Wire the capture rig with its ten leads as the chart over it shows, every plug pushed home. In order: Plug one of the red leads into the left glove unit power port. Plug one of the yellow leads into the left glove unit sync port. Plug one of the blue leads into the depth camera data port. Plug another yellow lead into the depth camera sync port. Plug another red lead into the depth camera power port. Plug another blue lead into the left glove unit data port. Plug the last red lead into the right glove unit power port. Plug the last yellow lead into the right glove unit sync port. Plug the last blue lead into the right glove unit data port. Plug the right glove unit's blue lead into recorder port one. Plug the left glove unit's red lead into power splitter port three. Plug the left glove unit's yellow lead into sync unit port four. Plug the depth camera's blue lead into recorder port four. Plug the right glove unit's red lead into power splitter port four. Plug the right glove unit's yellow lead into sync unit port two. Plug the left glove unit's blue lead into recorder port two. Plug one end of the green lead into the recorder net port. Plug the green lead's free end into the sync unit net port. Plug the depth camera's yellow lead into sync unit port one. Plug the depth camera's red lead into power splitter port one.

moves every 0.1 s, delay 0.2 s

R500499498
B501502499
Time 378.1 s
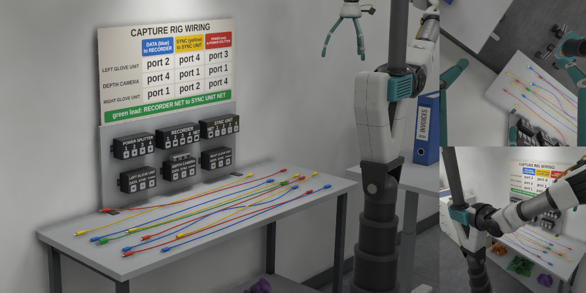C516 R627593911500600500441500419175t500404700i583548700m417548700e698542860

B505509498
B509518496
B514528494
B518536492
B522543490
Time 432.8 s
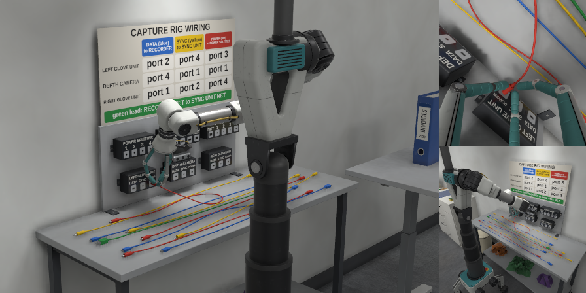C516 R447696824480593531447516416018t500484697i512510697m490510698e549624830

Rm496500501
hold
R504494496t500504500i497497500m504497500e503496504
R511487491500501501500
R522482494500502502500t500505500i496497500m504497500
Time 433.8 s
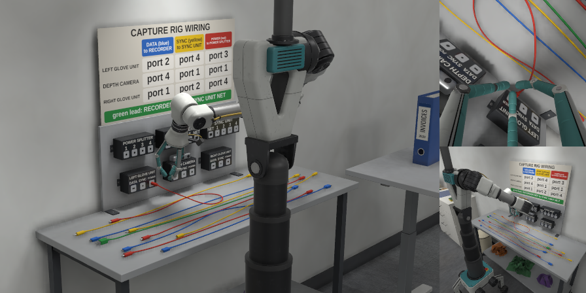C516 R461690827476592531441512420004t500490698i507504697m493504697e565621835

R549503541499510509500
R549504542499509509500e567477502
R549504542499509509500
R549504542499509508500
R549504542499509508500
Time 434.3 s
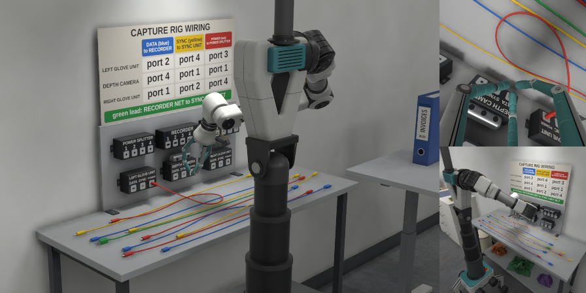C516 R482692846469589533429501430013t500487700i511506699m489506699e593614837

R549504542499509508500
R550504542499509508500
R549504542499509509500
R549504541499509509500
R549504541499509509500
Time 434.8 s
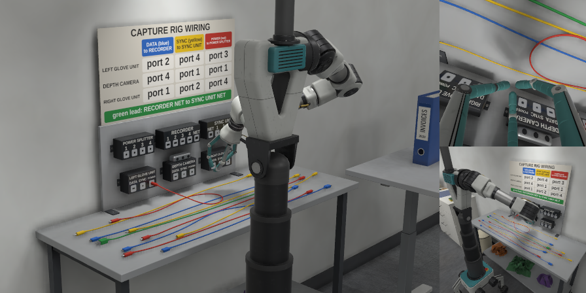C516 R503694865463586536420490441013t500487700i511506699m489506699e615602834

R549505542499510509500
R549505543499511509500
R545507543499511509500
R539511544499510509500
R528515543499508508500
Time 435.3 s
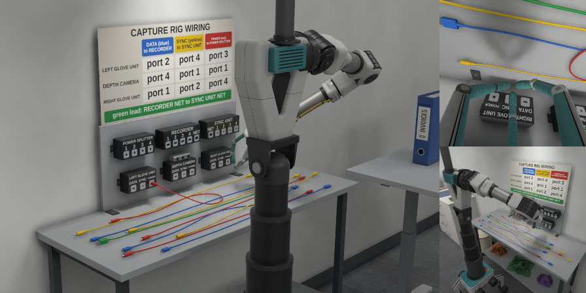C516 R523697885457581541414478454013t500487700i511506699m489506699e628591830

R516520541499506506500
R505521536500505505500
R497520529500504504500
R495515519
R496507509500502501500
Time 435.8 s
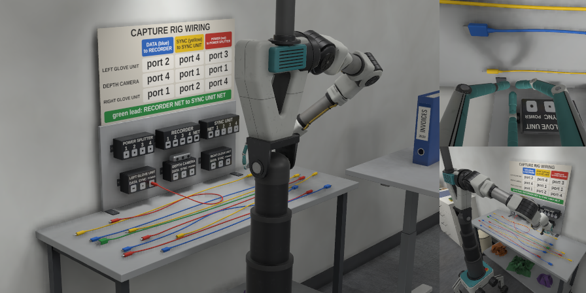C516 R529705903454577543413469462013t500487700i511506699m489506699e626597829

hold
hold
hold
hold
R495506504501500500500
R491513508e486515503
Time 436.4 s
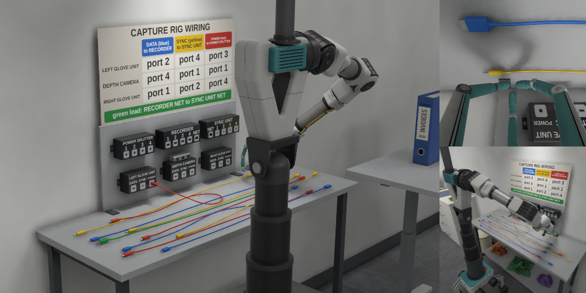C516 R528707905454577544412468464013t500487700i511506699m489506699e624599830

R489518509e482518504
R491518507
R495515503
R499512500
R501507497
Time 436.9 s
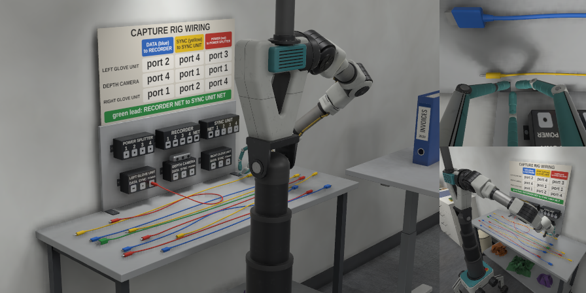C516 R525713909454577544412468464013t500487700i511506699m489506699e618606831

R504503495
R507500492t500499500
R509499490
R511500488
R512499487t500497500
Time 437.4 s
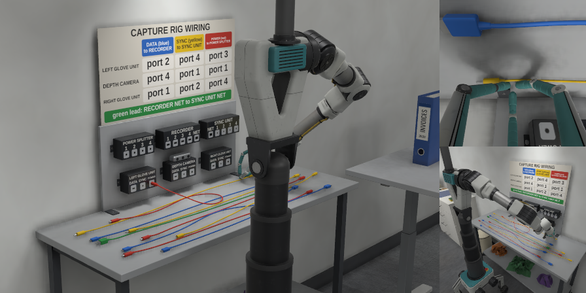C516 R526716908454577545412468464012t500488699i511506699m489506699e619607829

R513500486
R512499486t500497501
R511499488
R509499490t500502499i495497498m506497498
R506500493t500499500i501500500m500500501
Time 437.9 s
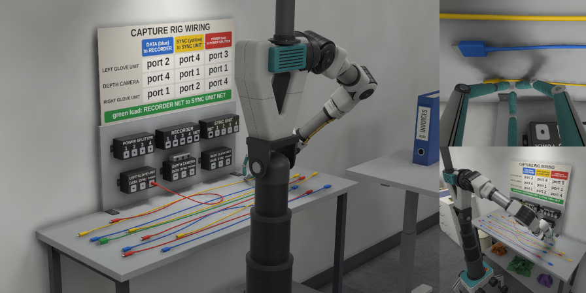C516 R531716903454577545412468464013t500488699i511506699m489506699e624605827

R503499496t500499501m499501501
R500495499t500497502
R499490500i501501501
R499484501
R501479501
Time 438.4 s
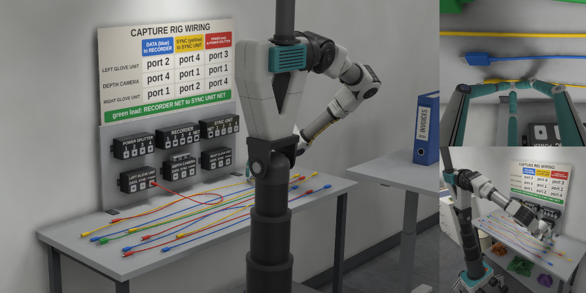C516 R533716901454577544412468464013t500487700i511506699m489507700e626604826

R502475500t500501500
R503475500
R503481499
hold
hold
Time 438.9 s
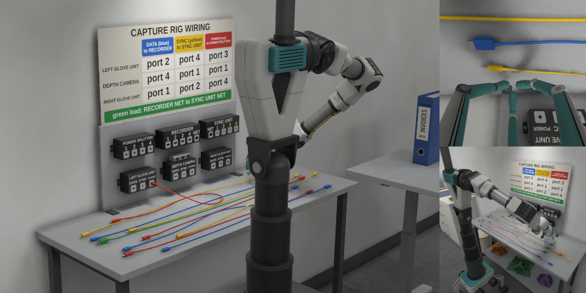C516 R534707902454577545412468464013t500487700i511507700m489507700e628597828

hold
R500498499
hold
hold
hold
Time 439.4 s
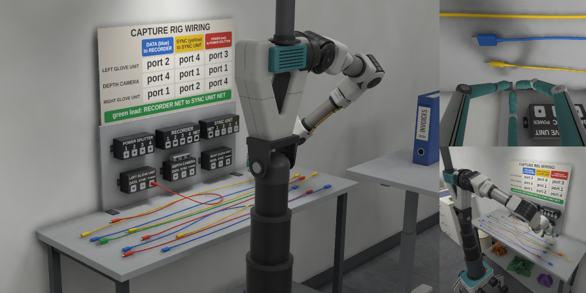C516 R534706902454577544412468464013t500487700i511507700m489507700e628596828

R499497499
hold
hold
hold
hold
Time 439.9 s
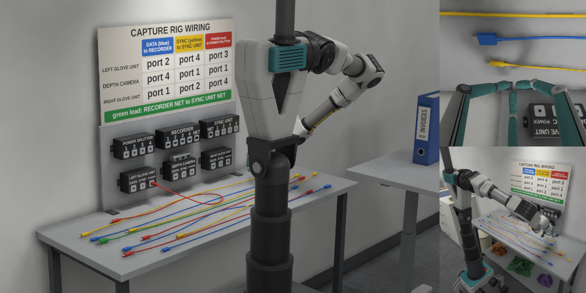C516 R534705902454577544412468464013t500487700i511507700m489507700e628596828

hold
hold
hold
hold
hold
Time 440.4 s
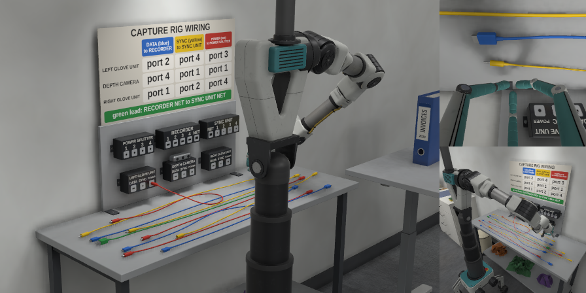C516 R534705902454577544412468464013t500487700i511507700m489507700e628596828

hold
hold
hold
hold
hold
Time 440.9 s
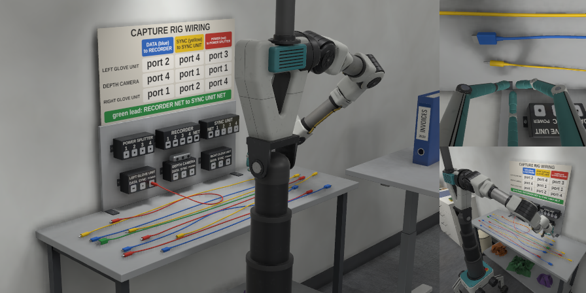C516 R534705902454577544412468464013t500487700i511507700m489507700e628596828

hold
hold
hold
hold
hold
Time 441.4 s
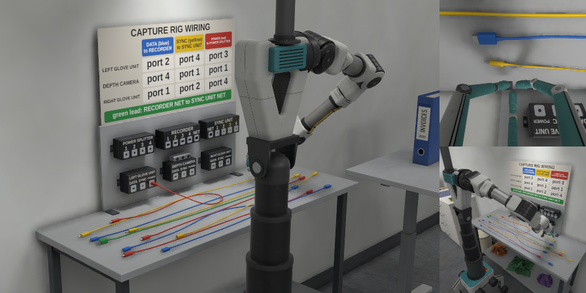C516 R534705902454577544412468464013t500487700i511507700m489507700e628596828

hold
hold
R499495499499504499500t500498500i502501500m498501500
R499491499497508498500t500495500i505503500m495503500
R498487499495513496500
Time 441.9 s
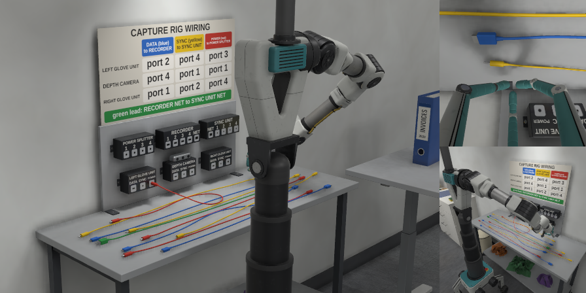C516 R534705902454577545412468464013t500487700i511507700m489507700e628596828

R498485499493515495500
R498483498492517494500
R498483498491519493500
R498483498491520493500
R499484499491520493500
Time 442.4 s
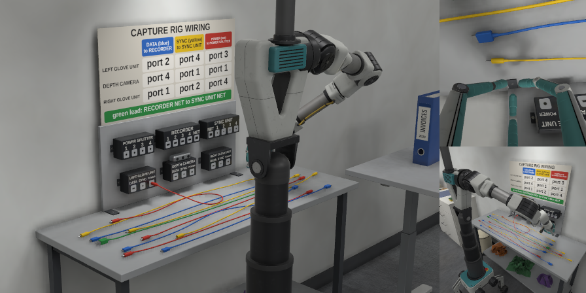C516 R534700902468583546405471485024t500482700i516509700m484510700e625594830

R500488500490520493500
R502493501490520493500
R502498502491520493500
R502502502491520493500
R502505503491520493500
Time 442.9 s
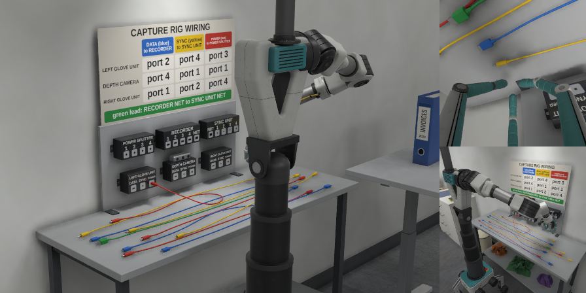C516 R535696903487591540403480514024t500482700i516509700m484510700e620596833

R502506503491520493500
R502507503491520493500e466515510
R502508503491520493500
R503509503492518493500
R503509502493516494500
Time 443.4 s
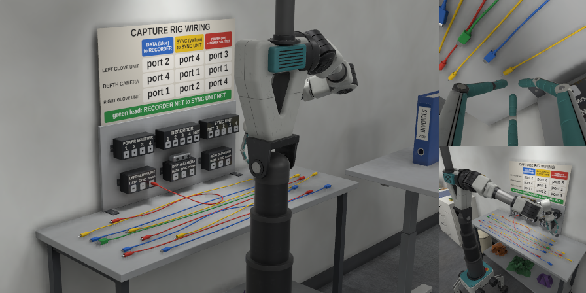C516 R538699904507596528411494544024t500482700i516510700m484510700e607603837

R503508501494514495500
R502505501495511496500
hold
R501500499499503499500
hold
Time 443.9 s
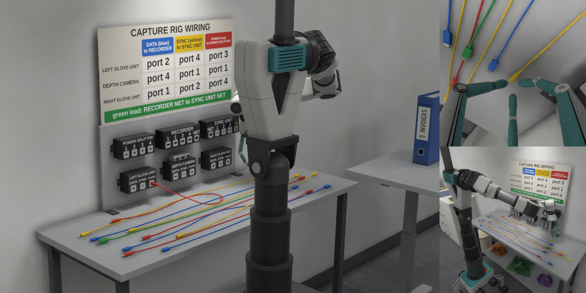C516 R540704904521597514424507564024t500482700i516510700m484510700e595608839

hold
hold
hold
hold
R500498499
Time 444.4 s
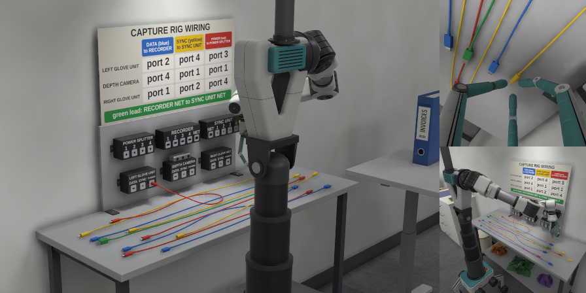C516 R540704904522597513425508566024t500482700i516510700m484510700e594609839

hold
hold
hold
hold
hold
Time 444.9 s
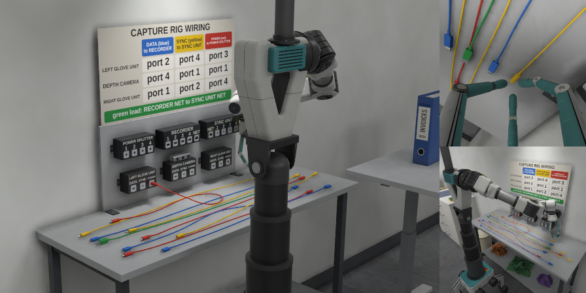C516 R540704905522597513425508566024t500482700i516510700m484510700e594609839

hold
hold
hold
hold
hold
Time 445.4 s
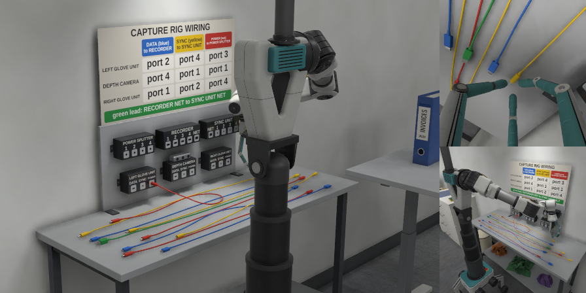C516 R540704905522597513425508566024t500482700i516510700m484510700e594609839

hold
hold
hold
hold
hold
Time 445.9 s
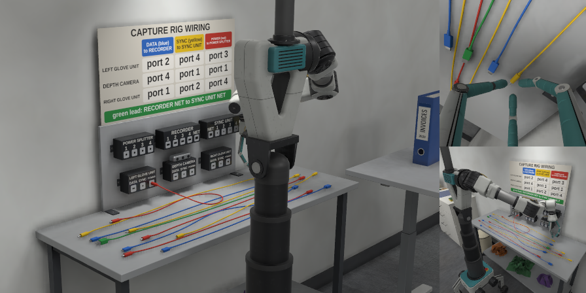C516 R540704905522597513425508566024t500482700i516510700m484510700e594609839

hold
R498508500500502500500
R497517501500503500500
R497524501
R498524500
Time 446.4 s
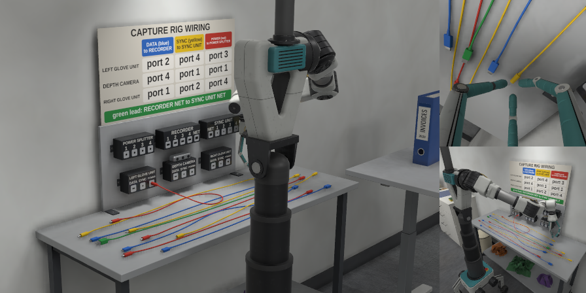C516 R540706905522597512426508567024t500482700i516510700m484510700e592610839

R501522499
R503520498
R505517498
R505515498
R505511497
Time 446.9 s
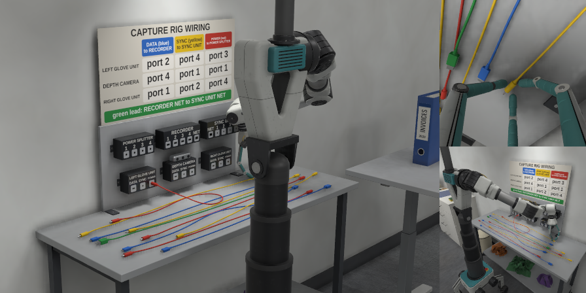C516 R539715905522597512427508568024t500482700i516510700m484510700e588614838

R505510498
Rt500499500i507503505
Ri508503505
Rt500498500i510504506
Ri512505506
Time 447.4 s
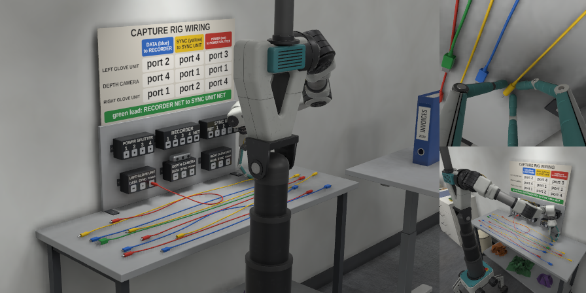C516 R539717905521597512427507568019t500483699i510507696m484510700e587615837

Ri513506507
Ri515507507
R504510498i516508508
R504511497i518509508
R504511497i519510509
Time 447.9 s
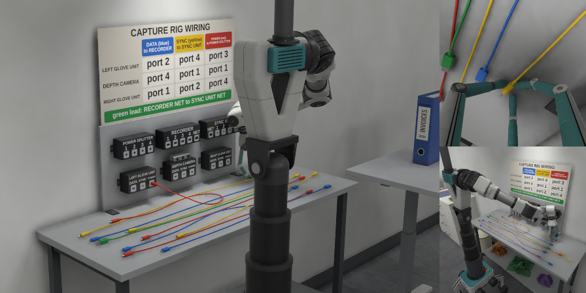C516 R540717905521597512427507568020t500481699i510506696m484510700e587615837

Ri520511509
Ri522511509
Ri523512509
Ri524513509
Rt500501500i525513509
Rt500505500i506504506m505497500
Ri502501504
Rt500501500i505503503m505497500
Rt500499500m505497500
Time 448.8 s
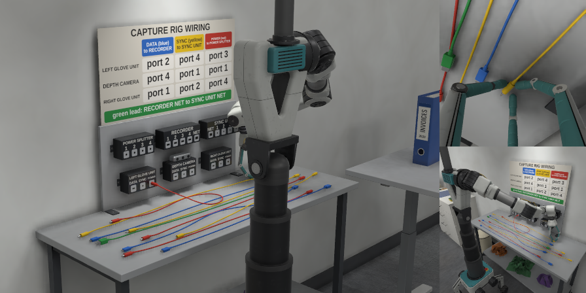C516 R539717905521597513427507568016t500483700i509505697m487508700e587615837

Rm505497499
hold
Rm505497500
hold
hold
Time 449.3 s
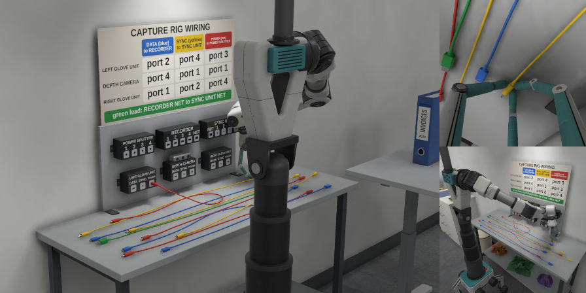C516 R540717905522597513427507568012t500483699i509505696m490506700e587615837

Rm505497500
hold
hold
Rm501499499
Rt500510497i493497499m514492494
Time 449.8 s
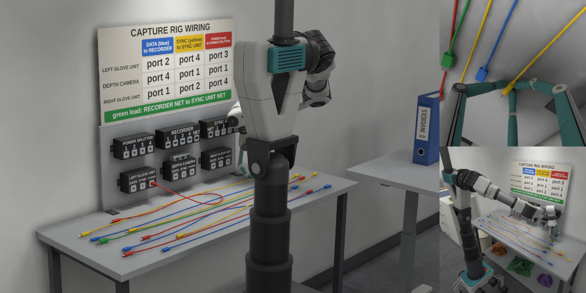C516 R540717906522597513427507568012t500483699i509504696m491505700e587615837

Rt500521492i479489492m528484486
Rt500530487i469482484m538478478
Rm535479479
hold
R501508496m533479481
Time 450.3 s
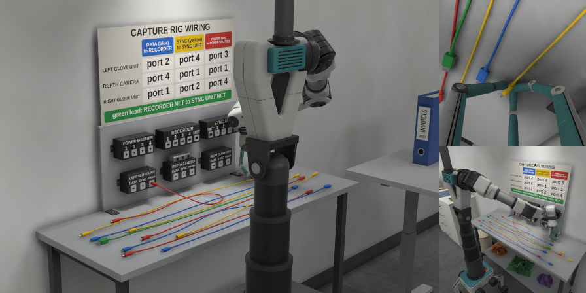C516 R540718906522597513427508568004t500486697i504505695m497504697e587616837

R501506497
R501503497
R501500497
R501497497
R501493496
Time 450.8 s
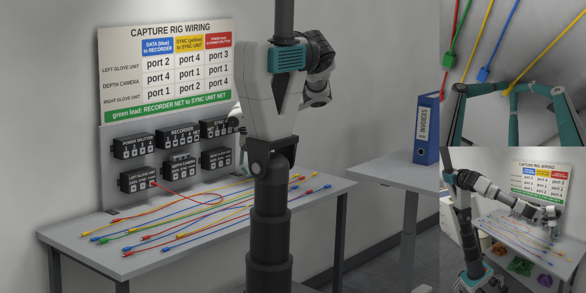C516 R540717906522597513427508568004t500486697i504505695m497504697e588615837

R501489497
R500484497t500521492i480486490m526482485
R500480498t500518494i484488492m522484488
R499477498
R499475499e505488504
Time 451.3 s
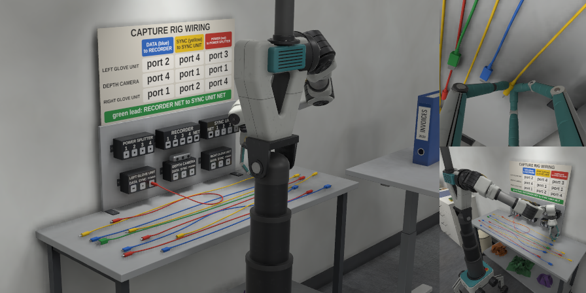C516 R541713905522597512427508568004t500486697i505505696m498504697e590613838

R500474499
R501477499
R500486498
R500492498
hold
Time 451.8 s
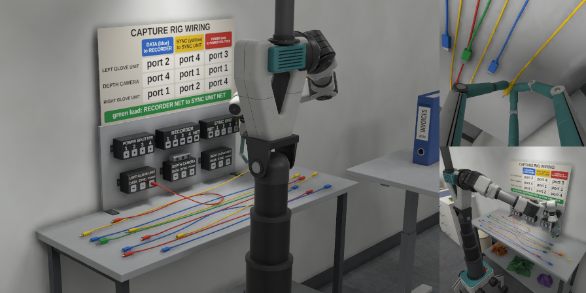C516 R541704905522597512427508568004t500486698i505504696m498504698e593609839

hold
hold
R503507495
R507515492
R511524489
R512526488500501500500
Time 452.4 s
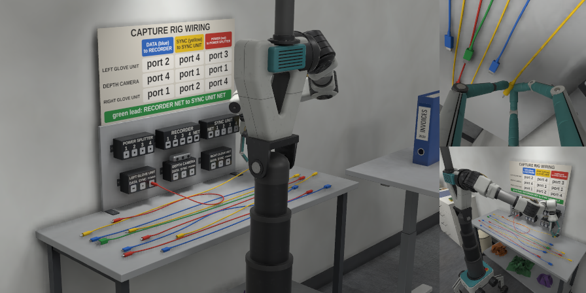C516 R541704905522597512427508568004t500486698i505504696m498504698e593609839

R511524488
R508519490
R505511493500500501500
hold
hold
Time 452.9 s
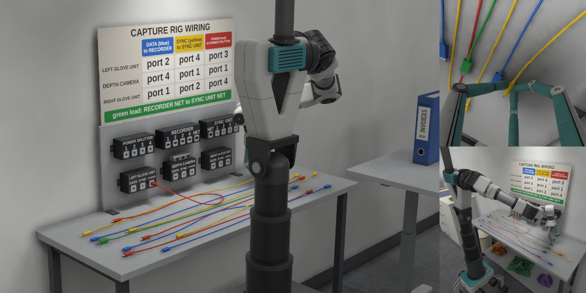C516 R545715901522597512428508569004t500486698i505504696m498504698e596612837

hold
Rt500515495i487491494m517488491
Rt500505498i495497498m506496497
Rt500499500i501500500m499500500
Rt500499500i501500500m499500500
